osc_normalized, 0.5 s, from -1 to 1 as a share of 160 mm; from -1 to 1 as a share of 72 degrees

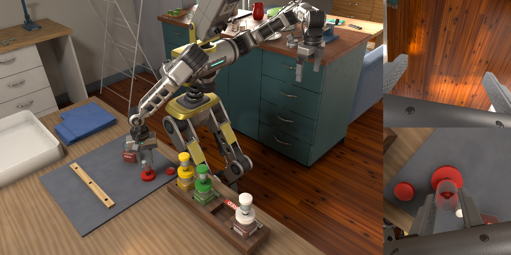R 189 -480 91, -1 0 -100, -50 -87 0, 33. L 475 141 332, 0 0 -100, 0 100 0, 110. Base. Camera 1089 -933 894, -66 51 -56, 65 76 -8

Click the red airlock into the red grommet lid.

[0.000, 0.001, -0.091, 0.000, 0.000, 0.000, 0.56, 0.000, 0.000, 0.000, 0.000, 0.000, 0.000, -1.00, 0.000, 0.000, 0.000]
